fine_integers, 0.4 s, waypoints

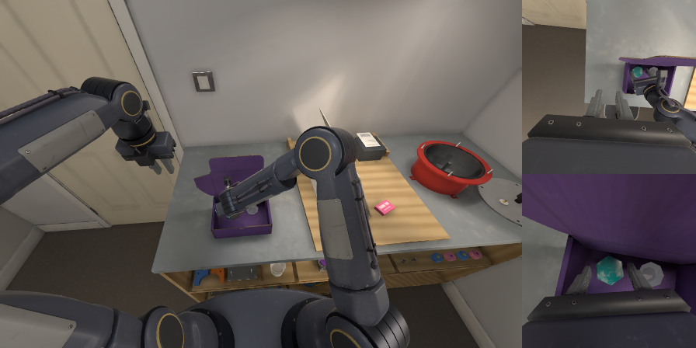R 477 82 44, 45 13 -88, 28 -96 0, 66. L 441 233 327, 17 0 -99, 0 -100 0, 24. Base. Head -4 48. Camera 52 -5 717, 67 -5 -74, -8 -100 0
47745,8163,4385,-29534,-4169,-7381,6643,44059,23277,32745,31279,44,2674,2396,0,0,0,-772,8358

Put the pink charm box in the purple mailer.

47317,7266,11858,-29608,-4211,-7384,6643,44056,23277,32747,31289,43,2679,2396,-2,-9,0,-772,8358
